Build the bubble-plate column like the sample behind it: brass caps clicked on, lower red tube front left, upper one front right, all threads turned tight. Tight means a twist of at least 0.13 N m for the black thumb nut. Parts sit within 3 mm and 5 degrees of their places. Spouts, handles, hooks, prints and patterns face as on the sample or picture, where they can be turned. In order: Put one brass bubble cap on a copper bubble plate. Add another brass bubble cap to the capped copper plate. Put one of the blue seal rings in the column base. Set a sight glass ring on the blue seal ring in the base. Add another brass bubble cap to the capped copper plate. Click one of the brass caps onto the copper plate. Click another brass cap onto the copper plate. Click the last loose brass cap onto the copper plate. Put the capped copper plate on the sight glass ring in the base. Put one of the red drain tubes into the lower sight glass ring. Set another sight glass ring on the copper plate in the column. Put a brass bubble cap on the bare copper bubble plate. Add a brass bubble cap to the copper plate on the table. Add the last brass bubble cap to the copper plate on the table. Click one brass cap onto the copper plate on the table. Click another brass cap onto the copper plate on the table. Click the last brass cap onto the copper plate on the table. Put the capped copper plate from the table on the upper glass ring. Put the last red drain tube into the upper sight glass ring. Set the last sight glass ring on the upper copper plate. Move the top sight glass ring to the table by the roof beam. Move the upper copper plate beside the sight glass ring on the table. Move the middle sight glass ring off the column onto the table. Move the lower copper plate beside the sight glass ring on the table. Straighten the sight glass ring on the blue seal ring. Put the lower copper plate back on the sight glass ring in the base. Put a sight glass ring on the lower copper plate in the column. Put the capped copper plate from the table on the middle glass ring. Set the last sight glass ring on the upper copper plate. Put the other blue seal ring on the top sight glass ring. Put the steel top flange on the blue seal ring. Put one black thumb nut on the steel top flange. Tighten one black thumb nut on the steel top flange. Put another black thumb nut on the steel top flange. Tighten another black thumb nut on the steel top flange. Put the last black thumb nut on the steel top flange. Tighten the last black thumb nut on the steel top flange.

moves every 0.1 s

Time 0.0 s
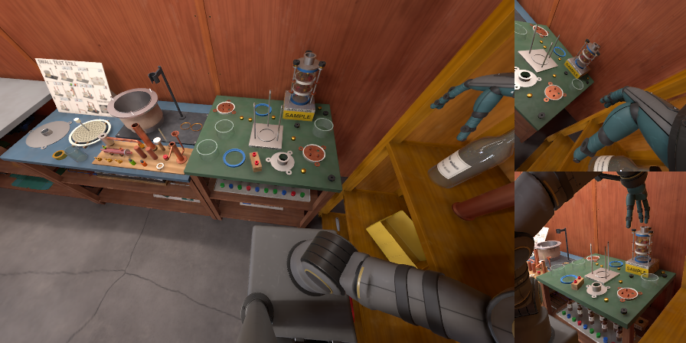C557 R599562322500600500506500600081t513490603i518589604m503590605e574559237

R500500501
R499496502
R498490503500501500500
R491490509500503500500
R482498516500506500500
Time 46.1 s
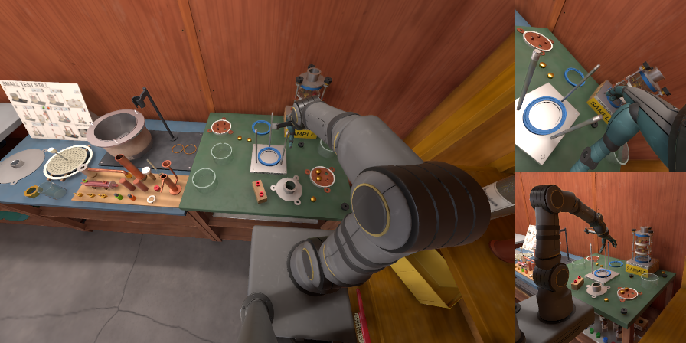C557 R527618367500600500505500600081t512473593i518606593m504605595e539544268

R561513520
R560516521
R559519521
R558521521
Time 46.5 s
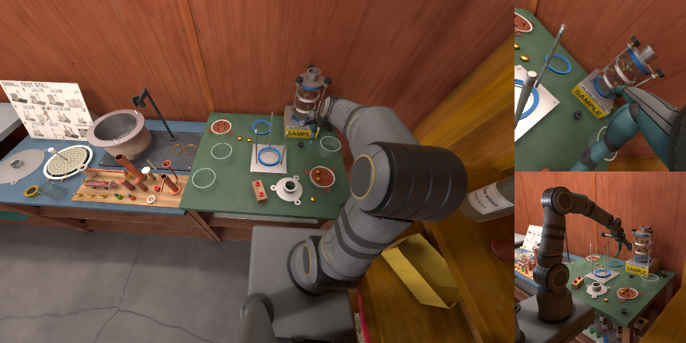C557 R551623375500600500507500600081t513471591i518607591m504609592e541546277

R557523522500499500500
R556524522
R553526521
R548527520
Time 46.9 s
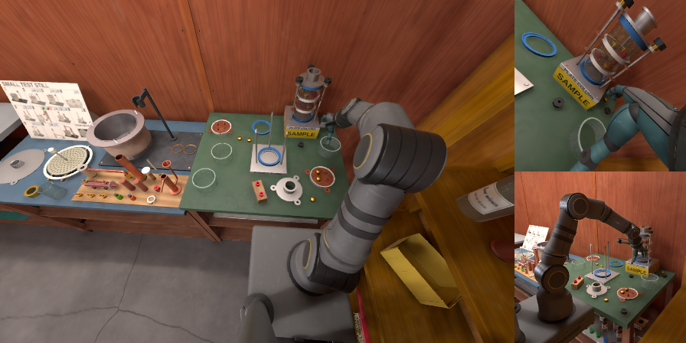C557 R571631383499600499506501600081t513471591i518607591m504609592e549552290

R539526517
R529524513
R518520508
R509516504
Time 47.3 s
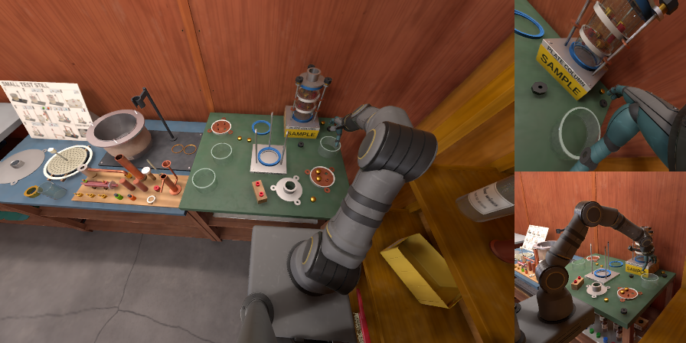C557 R582640388499600499506501600081t513471591i518607591m504609592e557558297

R504509502
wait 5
R500500500
hold
hold
hold
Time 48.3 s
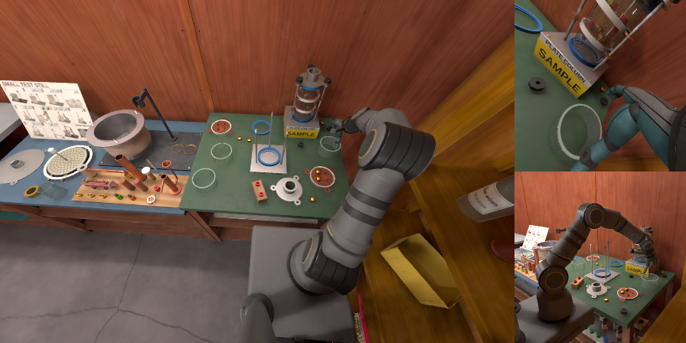C557 R583643388500600500506500600081t513471591i518607591m504609592e558559298

hold
R499499500
hold
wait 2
R500510500t500502502i500499501m500497502
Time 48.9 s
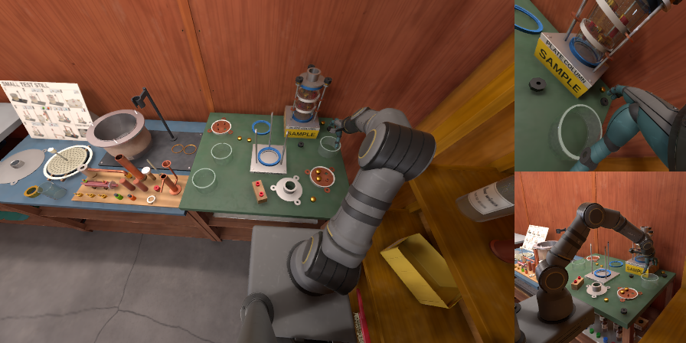C557 R583643388500600500506500600081t513471591i518607591m504609592e558559298

R500521500t500504504i500497503m500495504
R500530499i500496503
R500530499t500503503i500496504m500496504
R499526499t500502501i500496503m500495503
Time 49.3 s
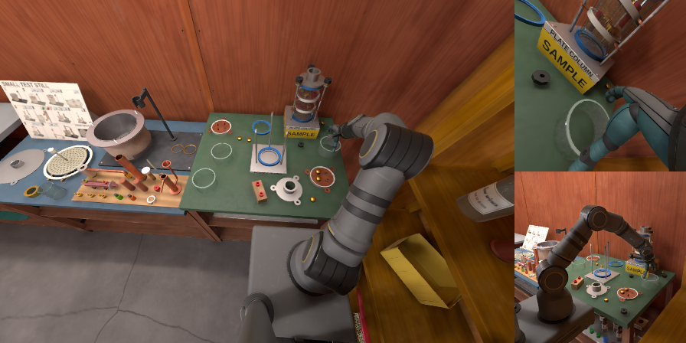C557 R583651388500600500506500600081t513475595i518604595m504604596e560562300

R500519500t500502501i500495504m500495504
R500511501t500502501i500494504m500495503
Rt500503502i500494504m500495503
R500501500t500503502i500494503m500495503
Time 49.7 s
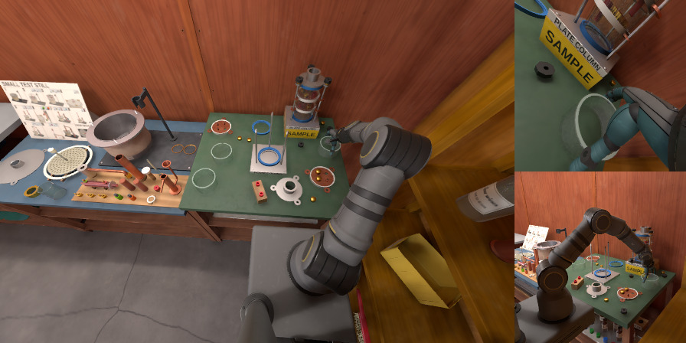C557 R583656388500600500506500600081t513478596i518598599m504598600e562564302

Rt500503502i500494503m500495503
Rt500503502i500495503m500496503
Rt500504502m500495503
Rt500504502i500496502m500495502
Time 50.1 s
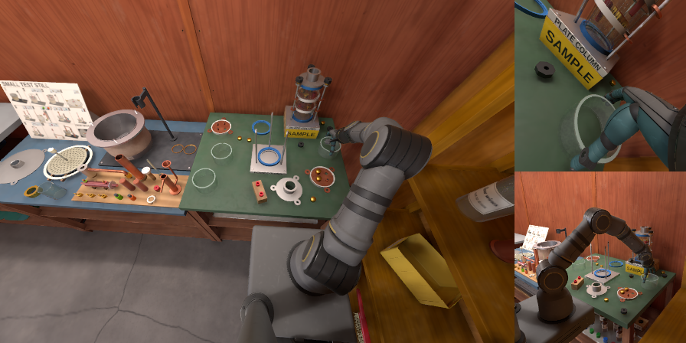C557 R583656388500600500506500600081t513481599i518593602m504592604e562564302

Rt500499499i500500499m500494501
Rm500495501
Rt500503501i500497501m500499500
Rt499510504i500494503
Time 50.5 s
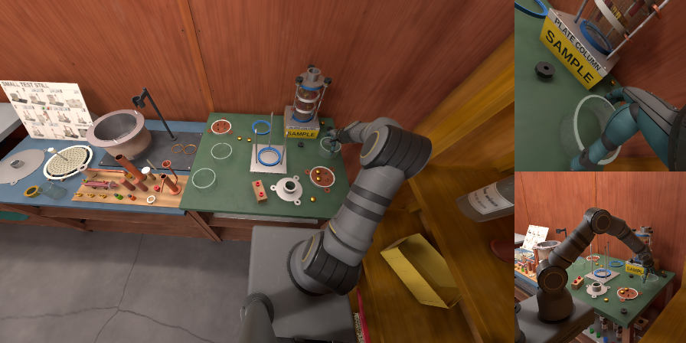C557 R583656388500600500506500600081t513481598i518592602m504589605e562564302

Rt499514505i499491503m500498500
Ri499491503m500495501
Rt500509502m500493501
hold
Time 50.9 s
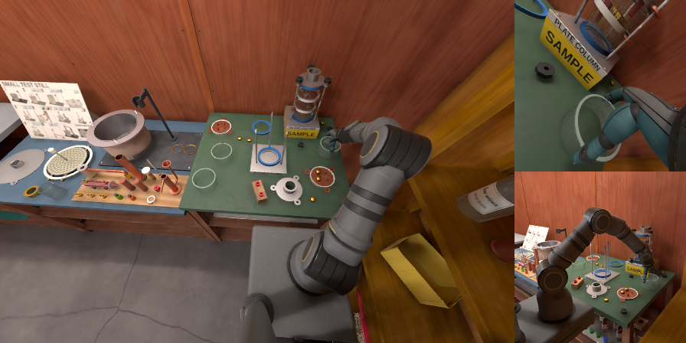C557 R583656388500600500506500600081t513486601i518592602m503591605e562564302

Ri500489503
hold
R500499500t498506501i500490503
R500492500
R500481500500501499500
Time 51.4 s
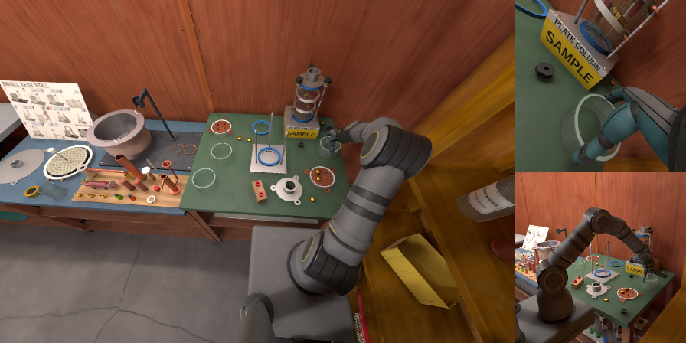C557 R583656388499600500506500600081t514487601i518592603m503591605e562564302

R499464500
R496451499501502500500
R491441498501504500500
R486438497500505500500
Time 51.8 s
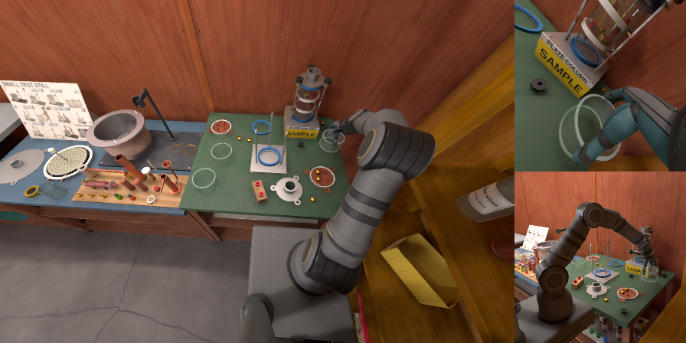C557 R582641388500600501508499600081t514487601i518592603m503591605e556558297

R480437496500507500500
R475438495500508500500t497505501i499490503m501492501
R470441494500509500500
R466443494500509500500
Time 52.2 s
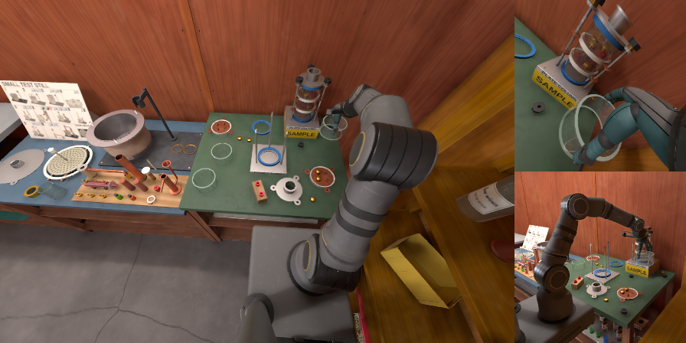C557 R573619386500600501517499599081t513487601i518591603m504591605e546551289

R462446493499510500500
R459448493500511500500
R456452492500511500500
R453454491500511500500
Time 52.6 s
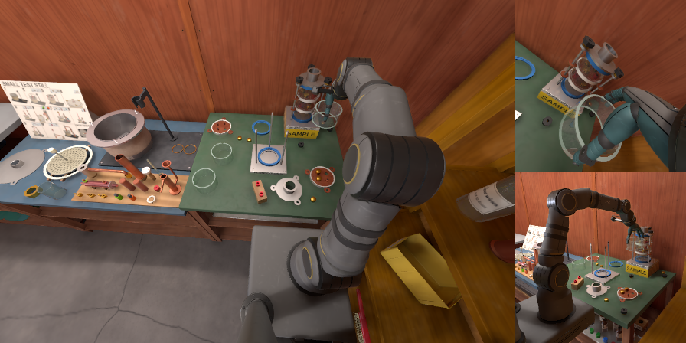C557 R561603384501600500528500596081t512487601i518591603m504591605e540547280

R451458491500511501500
R448461491500511501500t500505501
R445466491500510500500
R442471490499510500500
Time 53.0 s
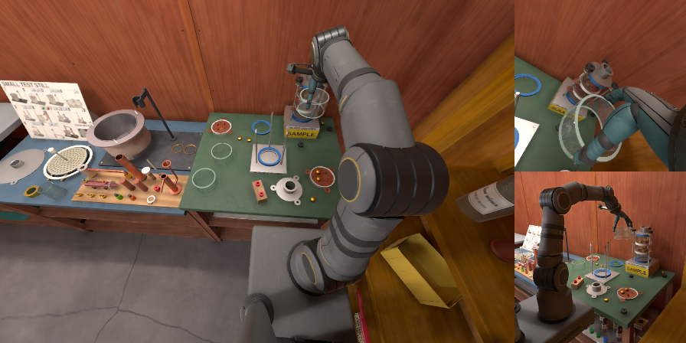C557 R543588380500600501540499591081t512486601i518591603m504591605e537546276

R441482490499508500500
R442495490500507500500
R449514491500504500500
R457530492
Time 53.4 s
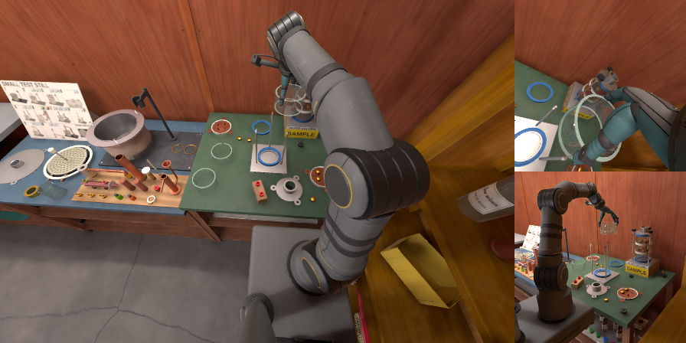C557 R523583377501600500549499587081t513486601i518591603m504591605e532546277

R470546494
R479556496500498501500
R488563498500497501500
R493565499
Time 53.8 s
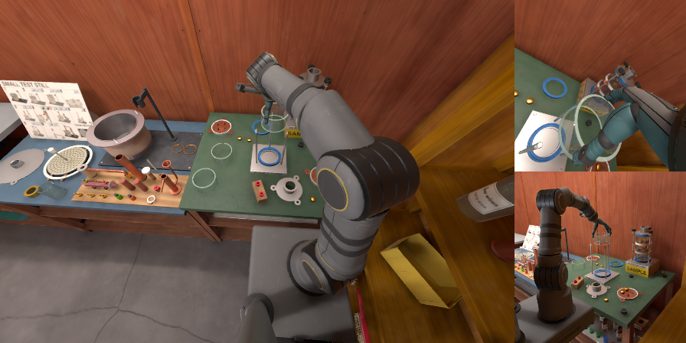C557 R511602374500600501549499587081t513486601i518591603m504591605e531547278

R497566499500498500500
R499565499500498500500
R501563500
R501559500
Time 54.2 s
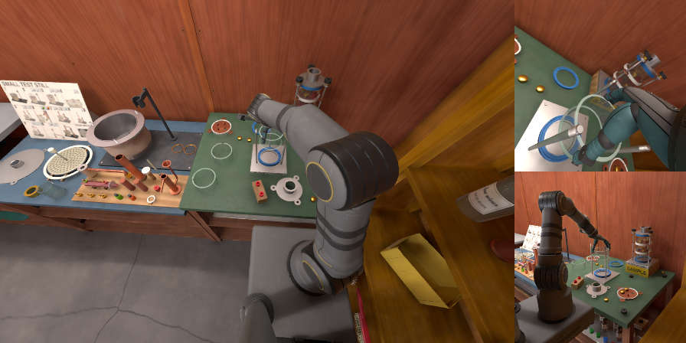C557 R510625374501600500547499588081t513486601i518591603m504591605e527549282

R501551500
R501542500
R501530500500499500500
R501520500
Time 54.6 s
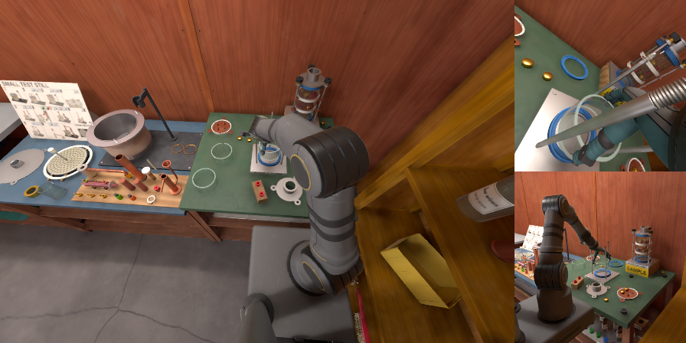C557 R510642374500600500546500589081t513486601i518591603m504591605e523552288

R501510500
hold
Rm500492501
hold
hold
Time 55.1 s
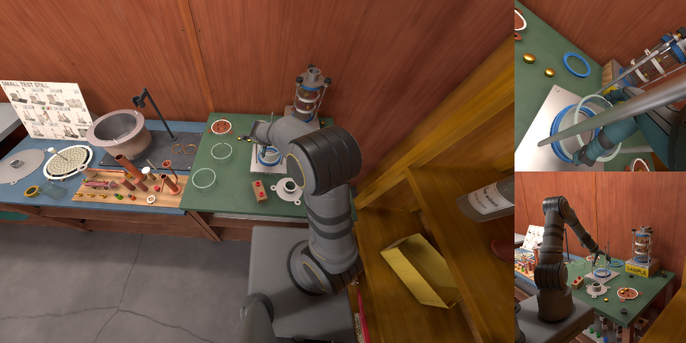C557 R510645374501600500546499589081t513486601i518591603m503590605e522553289

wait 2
R501503501
R501507501501500501500
R501509502
R501509501
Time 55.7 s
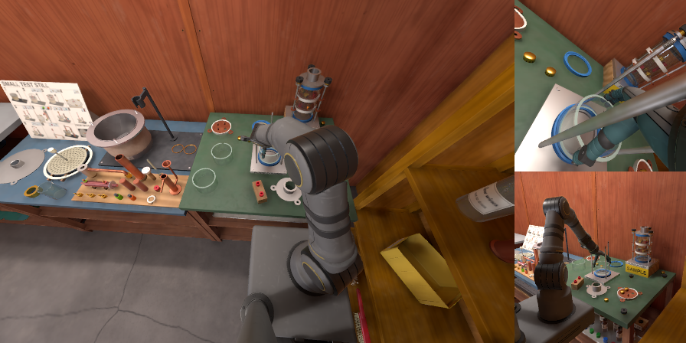C557 R510647374500600501546499589081t513486601i518591603m503590605e522554289

R501507501
R501506501
hold
R501501502
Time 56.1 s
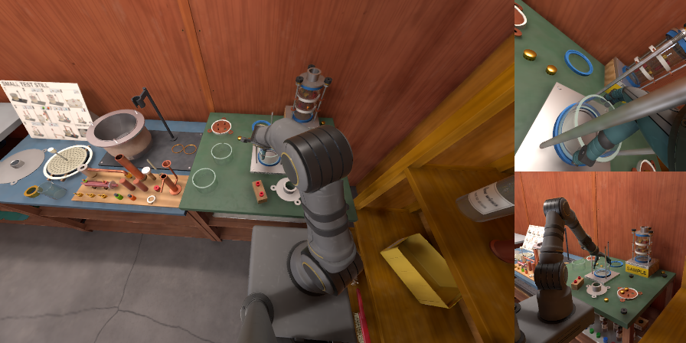C557 R510649375500600501546499589081t513486601i518591603m503590605e521555291

R500500501
R499500499
R500500498
R502500497
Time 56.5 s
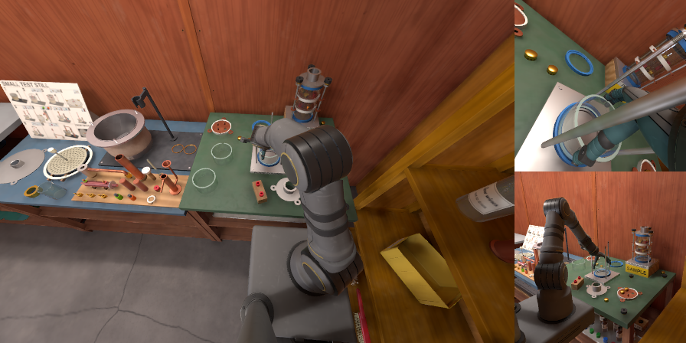C557 R510649375500600501546499589081t513486601i518591603m503590605e520555291

R503500499
R503500501
hold
R501499502
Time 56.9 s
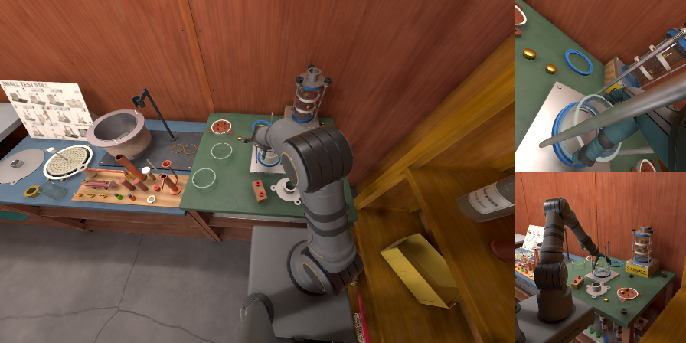C557 R511649375500600501546499589081t513486601i518590603m503590605e521555291

R499499501
hold
Rt497505502i499491503m501492502
R501499500
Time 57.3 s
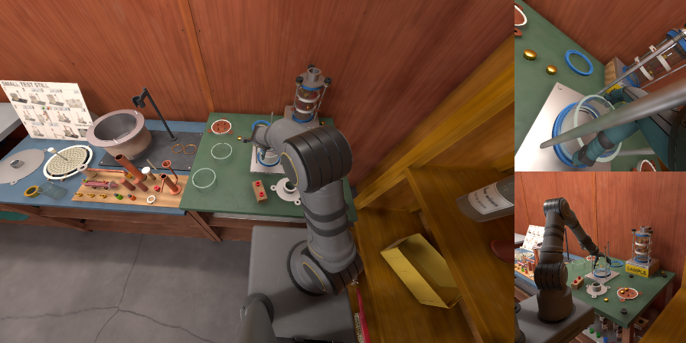C557 R510649375500600501546499589081t513485601i518590603m503590605e520555291

hold
R501498499t499507502i499492503m501494501
R501497500
R501496500
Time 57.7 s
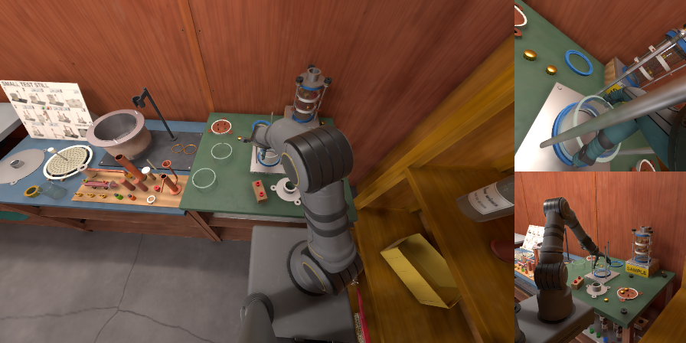C557 R510649375500600501546499589081t512485601i518592603m504590606e521554290

hold
R501497500
hold
hold
hold
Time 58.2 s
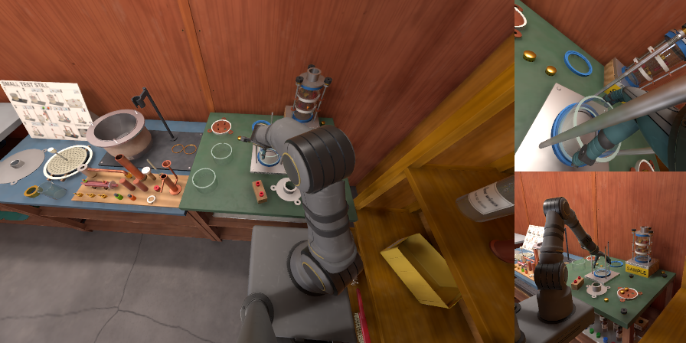C557 R510648375500600501546499589081t513485601i518592603m504590606e521554290

R501500500502500501500
R501501501504500501500
hold
R501500500
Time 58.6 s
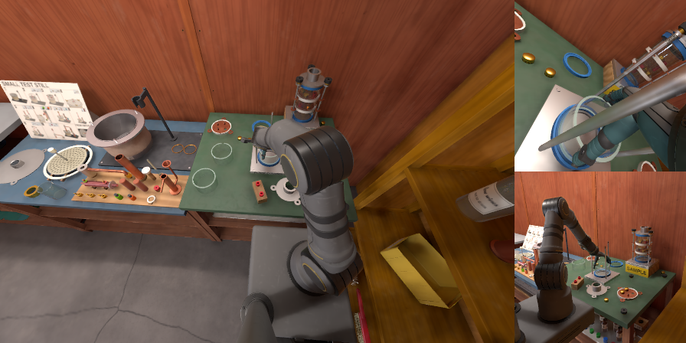C557 R510649375499600505546496589081t513485601i518592603m504590606e520554290

hold
hold
hold
Rt500505501i499492502m501495500
Rt500502500i500497501m500498500
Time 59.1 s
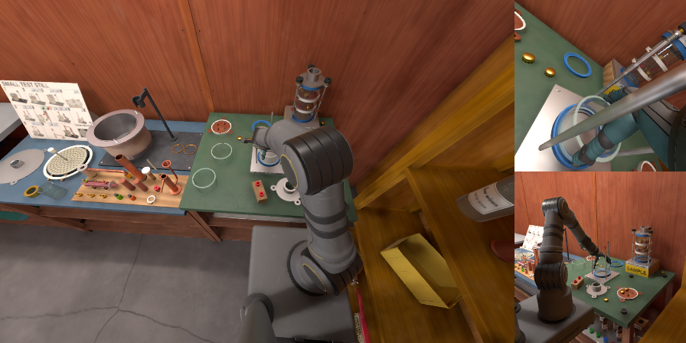C557 R510649375499600505546496589081t513485601i518591603m504590606e520554289

Rt500499500i500501500m500501500
R501500500t500498499i500502499m500501499
Rt500498499i500502499m500502499
R501500500t500498498i500502498m500503498
